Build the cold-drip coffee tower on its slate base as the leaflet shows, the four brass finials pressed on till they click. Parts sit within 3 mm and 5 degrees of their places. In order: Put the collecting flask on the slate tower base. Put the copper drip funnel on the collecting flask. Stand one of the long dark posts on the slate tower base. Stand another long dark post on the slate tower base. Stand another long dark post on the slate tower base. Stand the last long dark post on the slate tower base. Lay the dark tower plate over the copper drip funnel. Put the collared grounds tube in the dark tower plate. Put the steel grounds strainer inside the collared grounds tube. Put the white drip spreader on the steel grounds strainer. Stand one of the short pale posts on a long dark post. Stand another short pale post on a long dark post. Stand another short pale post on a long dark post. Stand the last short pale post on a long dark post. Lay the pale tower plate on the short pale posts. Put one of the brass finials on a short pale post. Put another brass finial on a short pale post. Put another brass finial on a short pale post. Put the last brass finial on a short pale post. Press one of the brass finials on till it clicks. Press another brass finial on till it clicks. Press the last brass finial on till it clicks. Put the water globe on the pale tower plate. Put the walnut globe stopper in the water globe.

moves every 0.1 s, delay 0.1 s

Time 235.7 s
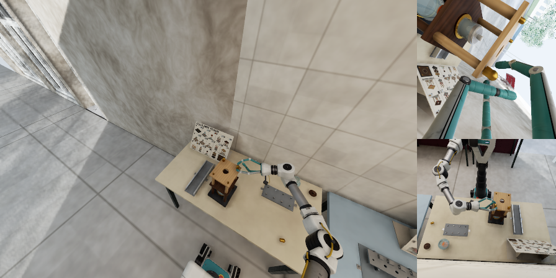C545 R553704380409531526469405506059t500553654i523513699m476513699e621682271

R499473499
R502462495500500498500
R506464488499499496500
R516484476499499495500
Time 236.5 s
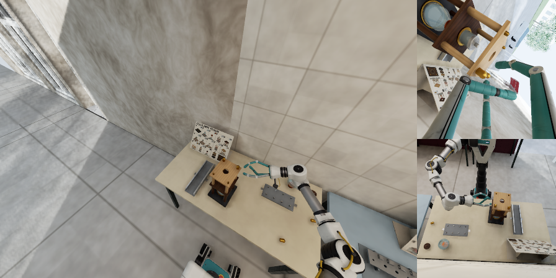C545 R565701366412540524461408508059t500553654i523513699m476513699e632677258

R534537455498499494500
R534538455498499493500
R534538455498499493500
R533538455498499494500
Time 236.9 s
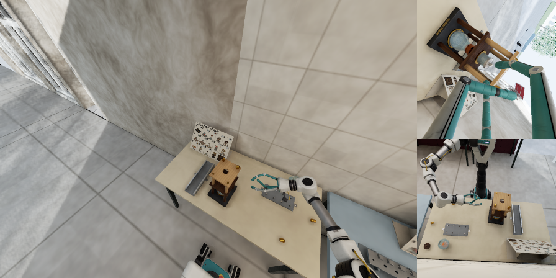C545 R577715351415547523454412509059t500553654i523513699m476513699e638679244

R533537455498499494500
R534538455497499494500
R534537455498499493500
R534538455498499493500
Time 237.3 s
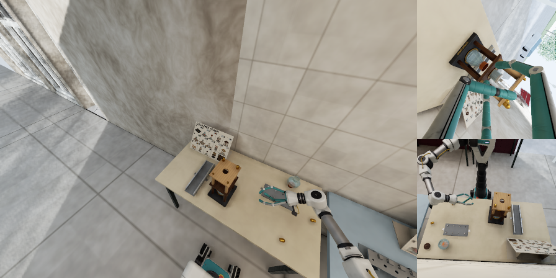C545 R590729335418553521448415511059t500553654i523513699m476513699e641680231

R534537455498499494500
R534538455497499494500
R534537455497499494500
R534537455498499493500e502499474
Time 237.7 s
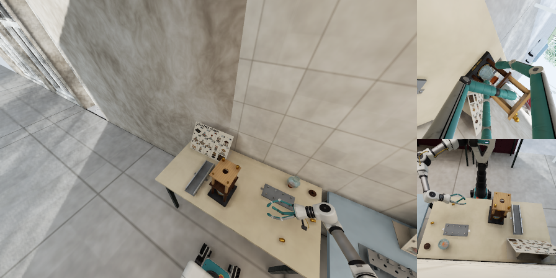C545 R602743320422559519442419513059t500553654i523513699m476513699e642681219

R534537455498499493500e501499475
R534537455498499493500e500501476
R533538455498499494500e500502481
R533539456498499494500
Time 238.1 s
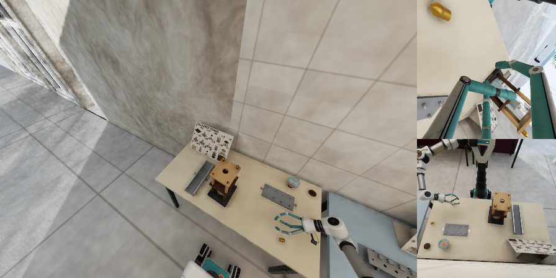C545 R615758304426565517436424514059t500553654i523513699m476513699e643681210

R531538459498499494500
R523536469498499494500
R514531480
R506520490
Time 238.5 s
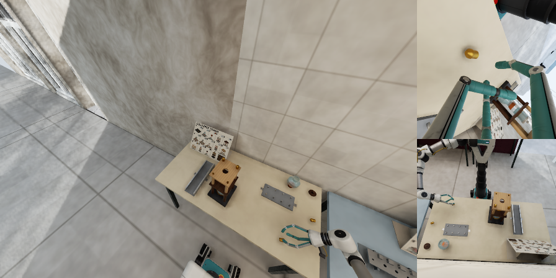C545 R624771293430570515432428514059t500553654i523513699m476513699e642682207

R501510496
hold
R498499500500500499500
hold
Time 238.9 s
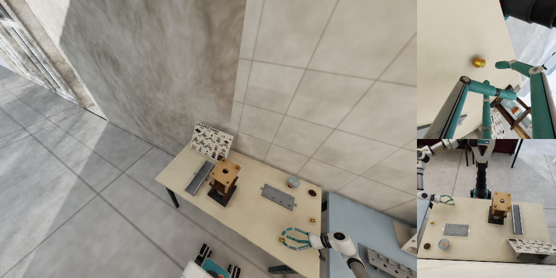C545 R625774292431570515431429515059t500553654i523513699m476513699e642683207

R499499500
R498507500500499499500
R498517501499498499500
R498524501
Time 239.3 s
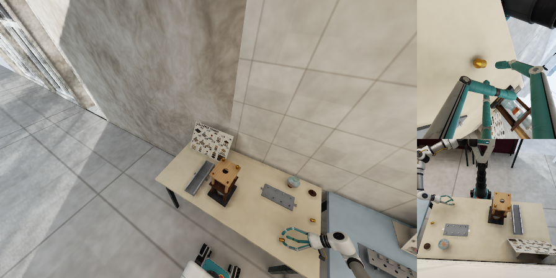C545 R625777292431571514430430514059t500553654i523513699m476513699e642684208

R498524501
R499516500
R499507499
hold
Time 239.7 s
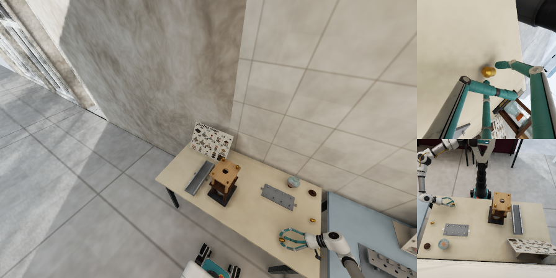C545 R625784292431571513430430514059t500553654i523513699m476513699e641688211

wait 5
R499497500
hold
hold
R498498500
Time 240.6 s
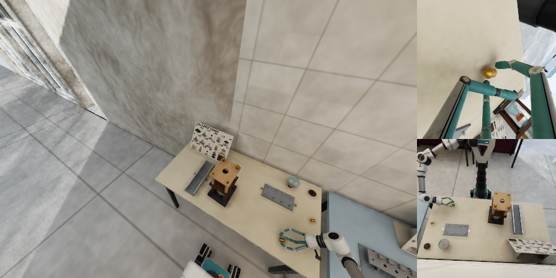C545 R625784292431571513430430514059t500553654i523513699m476513699e641688211

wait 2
Ri492495500m508495500
hold
Ri491495500m509495500
Ri491495499m509495499
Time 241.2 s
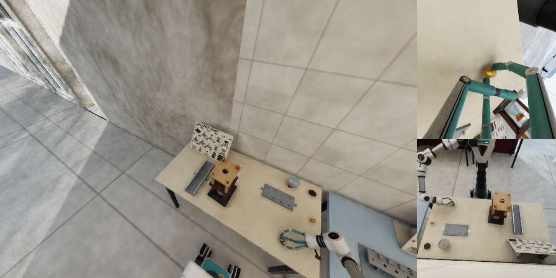C545 R625784292431571513430430514047t500553654i516509699m484509699e641688211

Ri490495498m510495498
Ri489494497m511495497
Ri489496497
Ri490497497m510497497
Ri490498497
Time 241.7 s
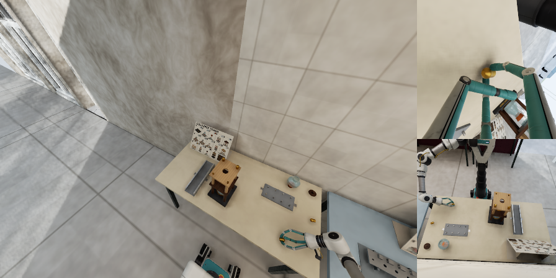C545 R625783292431571513430430514044t500553654i514506699m485507700e641688211

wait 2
R499485500501499498500
R499470500502497496500
R498450500504494493500
R497437499505492490500
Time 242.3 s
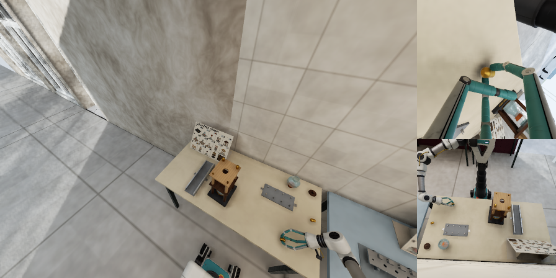C545 R625778292433573513428432512043t500553654i514506699m485505699e642683208

R496429499506491488500
R496427500506490487500
R494427502507490487500
R490428504507489487500
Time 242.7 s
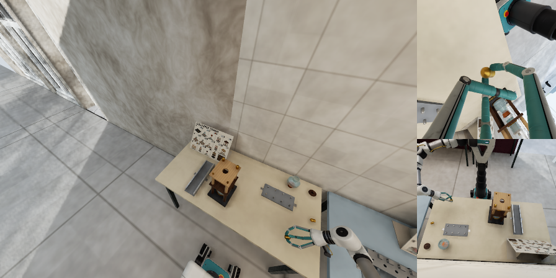C545 R625756292443581512418443499043t500553654i514506699m485505699e643672199

R482430509507489486500
R473434515507488485500e502479500
R464440521508488485500
R457447525508488485500
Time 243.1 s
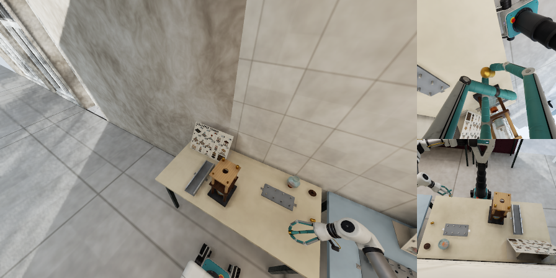C545 R620733296456589513411459483043t500553654i514506699m485505699e644664199

R452453529508488485500
R448458531507488485500
R446462533507489485500
R444466533507489486500e500483550
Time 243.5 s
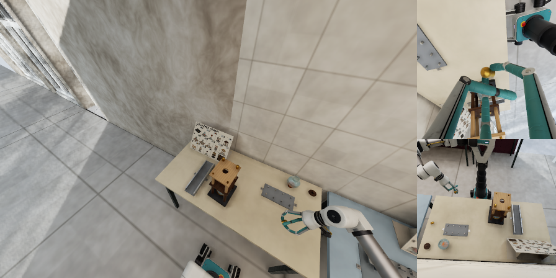C545 R605717306471594517408478467043t500553654i514506699m485505699e645659211

R443469534508489486500
R442473534508489487500
R441476535507490487500
R441477536507490487500
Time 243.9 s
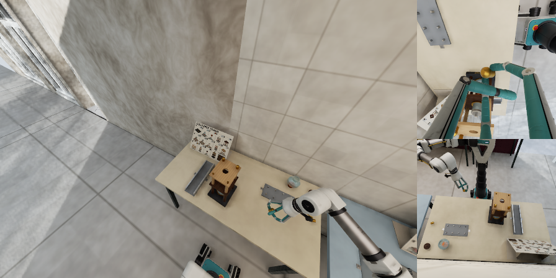C545 R587708318485596522411497454043t500553654i514506699m485505699e643652232

R440478536507491487500e477475567
R440480536507491487500e472472565
R440481535507491487500
R441481535507490487500
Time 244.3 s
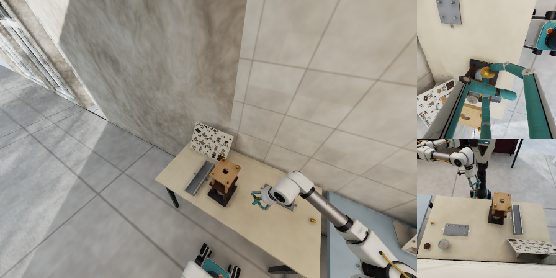C545 R567701331497596529418514445043t500553654i514506699m485505699e633642256

R441482535507490487500
R441482536507490487500
R441481536508490487500
R440481536508490488500
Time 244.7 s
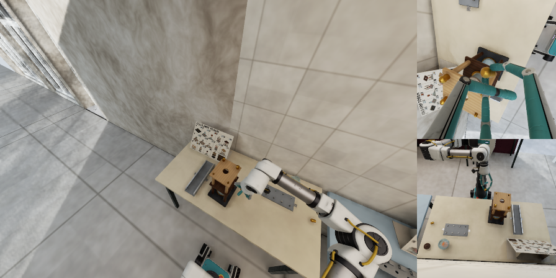C545 R549695344508593536429531437043t500553654i514506699m485505699e616633277

R441481535508490488500
R441483535507491487500
R441484535507490486500
R441488535508490486500
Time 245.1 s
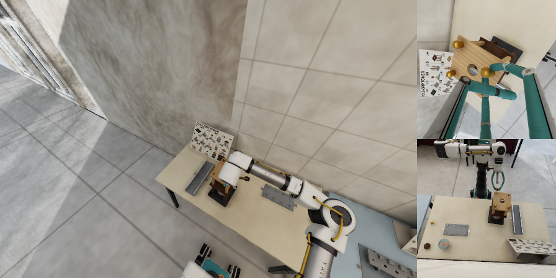C545 R529689357517587545442546433043t500553654i514506699m485505699e595625290

R445500532509489485500e438488524
R453513527509489485500e445496520
R469525517507490488500e463503514
R484529508505493493500
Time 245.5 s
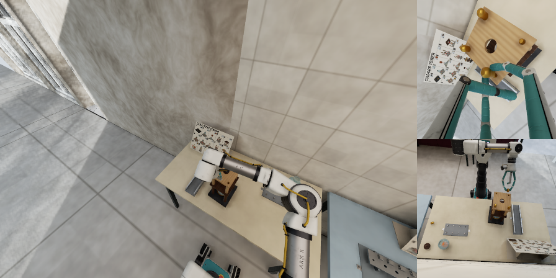C545 R513690368526579556460561432043t500553654i514506699m485505699e576623297

R496522501
hold
hold
R500499498500500499500
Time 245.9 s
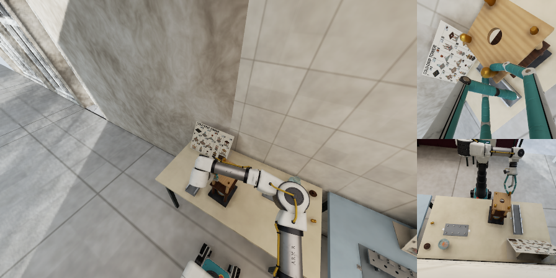C546 R511696369526576559466565432043t500553654i514506699m485505699e575624298

hold
hold
hold
hold
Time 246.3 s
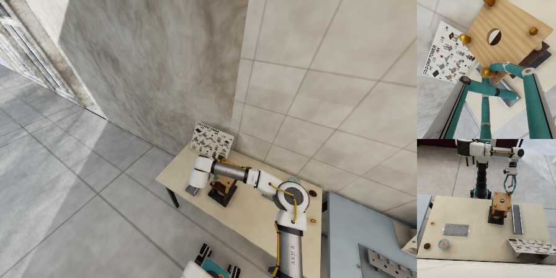C545 R511697369527576559467565432043t500553654i514506699m485505699e574624298

hold
R499499499
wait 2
R498499499500500498500
R497500500499500495500
R496502500498500493500
R497504500
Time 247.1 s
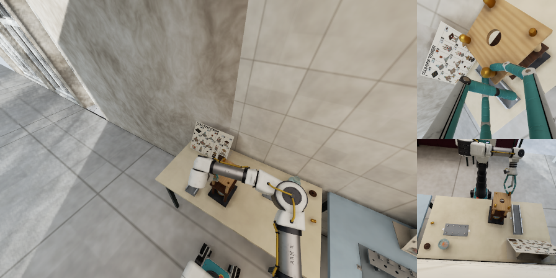C545 R511697369530575558469566431043t500553654i514506699m485505699e571624299

R498505500
R499505499
R499506499
R499506499
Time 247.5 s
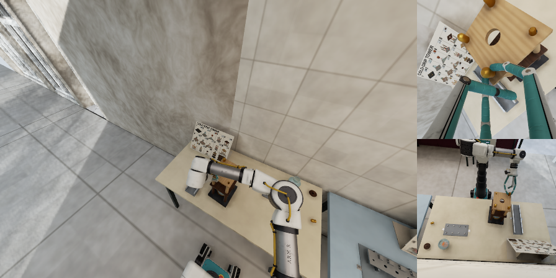C545 R511699369532575558471566431043t500553654i514506699m485505699e570625300

R499505499
hold
hold
hold
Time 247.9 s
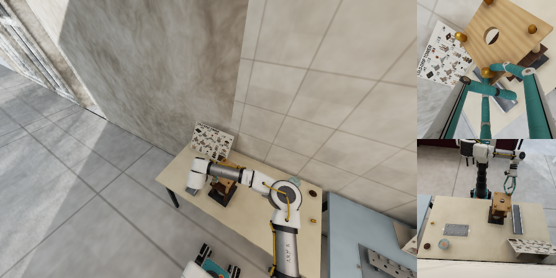C545 R511701369532575558471566431043t500553654i514506699m485505699e570626300

Ri507504500m493504500
Ri506504499m494503499
hold
Ri507505500m493505500
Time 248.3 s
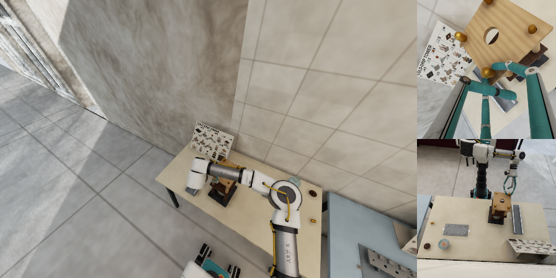C545 R511701369532575558471566431051t500553654i519510699m480508699e570626300

Ri505503501m496505501
Ri503502501
Rm500501501
Ri499500500m501501500
Rm502502500
Rm502503500
hold
Rm501503501
Rm500503501
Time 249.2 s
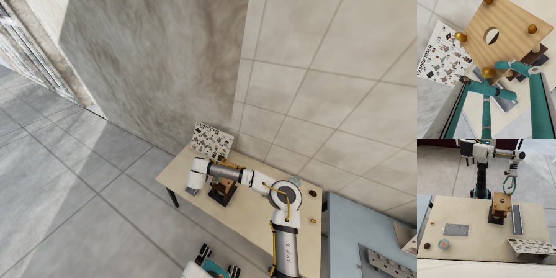C545 R511701370532575558471566431058t500553654i523513700m478513700e570626300

R499497499m499503501
R499487499m498503501
R500475499500499499500m497502500
R503460499497496498500m498499500
R510454497493493496500m500498499
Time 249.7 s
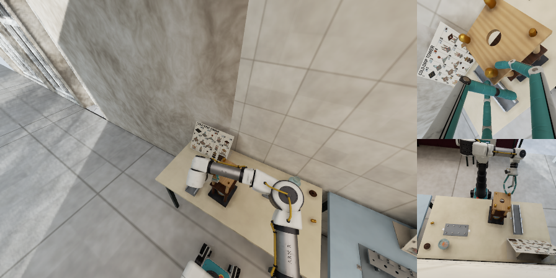C545 R511694369532575558472566430060t500553654i523513700m475515700e571622298

R528465493488490495500
R547484488486488493500m502499500
R560502485485487493500m501499500
R564511483486487493500
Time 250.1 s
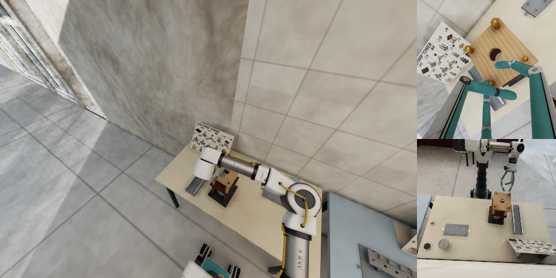C545 R525687366530581550487556418058t500553654i523513700m477514700e584619293

R563515483487488494500
R562517483487489494500
R561517483487489494500
R561518484487489494500
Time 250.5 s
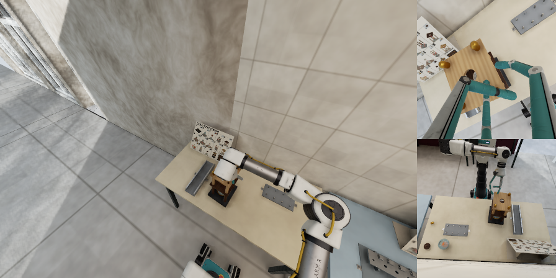C545 R546693360529586542503543410058t500553654i523513700m477513700e602623285

R561518484487489494500
R561518484487489494500
R561518483487489494500
R561517483487488493500e532510471
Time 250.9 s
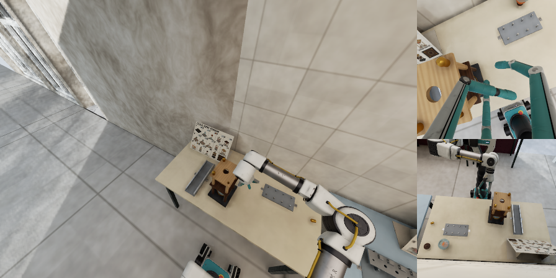C545 R568700354530590532518528406058t500553654i523513700m477513700e615628276

R561517484487489493500e530511471
R561518484487489494500e526511473
R560518484487489494500e525513473
R560518484487489494500e523511473
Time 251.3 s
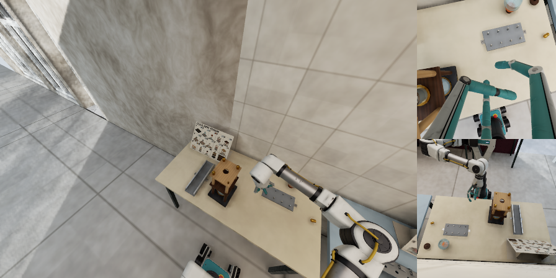C545 R590707348533592523533511406058t500553654i523513700m477513700e625631266

R560518484487488494500e520511475
R561518484488488494500
R561518484488489493500
R561518484488489493500
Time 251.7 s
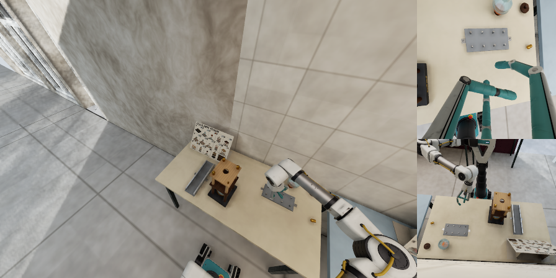C545 R612714342537592514546495411058t500553654i523513700m477513700e631635258

R560518484487489493500
R560518484487488494500
R560518483487488494500
R561518483488489494500
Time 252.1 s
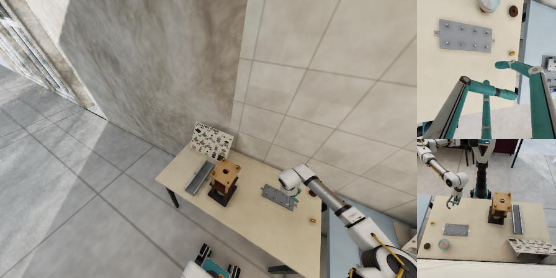C545 R634721337543590505557478421058t500553654i523513700m477513700e635638251

R560519483488489493500e507508488
R560520484488489493500
R559521484487488493500
R559522484487488493500
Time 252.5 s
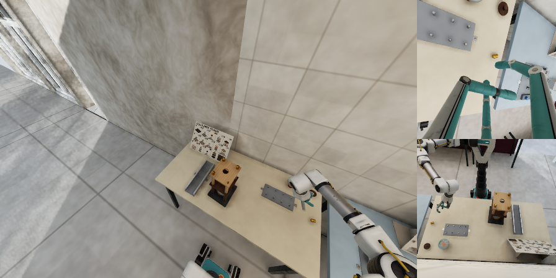C545 R655728331549587498564462433058t500553654i523513700m477513700e637641248

R557526484487487493500
R556529484486487493500
R553533485486487493500
R549539486485487493500
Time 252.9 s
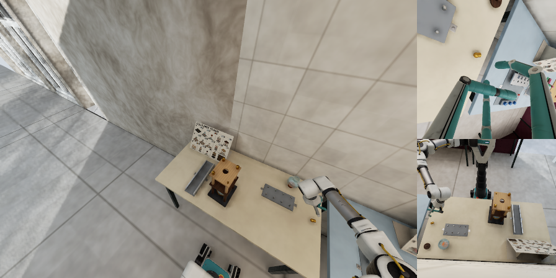C545 R676738325556582492570447451058t500553654i523513700m477513700e638646248

R539547489486486492500
R528555492486486492500
R514561495487487493500
R505562498488488494500
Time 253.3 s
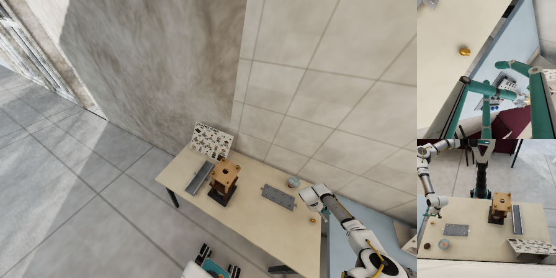C545 R688757322565575488571435473058t500553654i523513700m477513700e636656253

R499554499490491495500e486535525
R497542500494493496500e487527522
R498524500e492518512
R498510500499498499500
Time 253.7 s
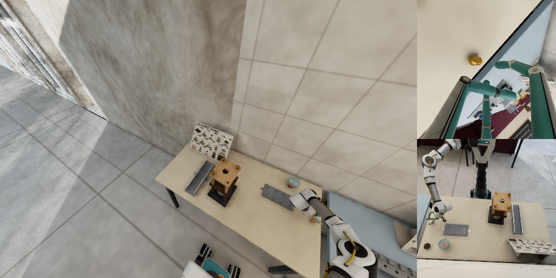C545 R689773322569571487569429486058t500553654i523513700m477513700e632665261

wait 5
R498497499
hold
hold
hold
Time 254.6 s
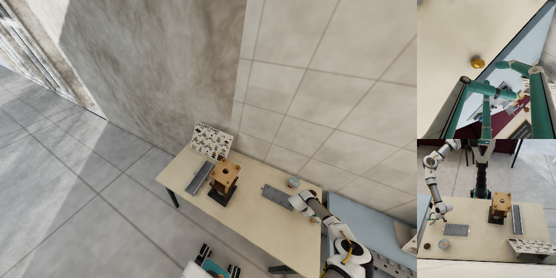C545 R689774322569571487569429487058t500553654i523513700m477513700e632666261

R499507498500499500500
R498517496500498500500
R498525496
R498525497
R499517499
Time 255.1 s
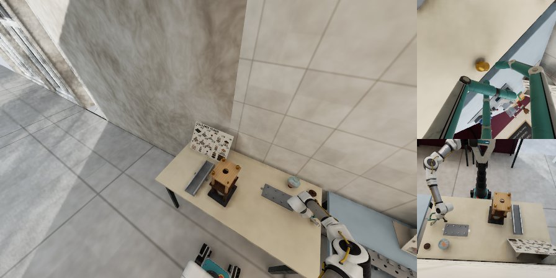C545 R689780321570571488570429488058t500553654i523513700m477513700e631670262

hold
hold
hold
R498498500
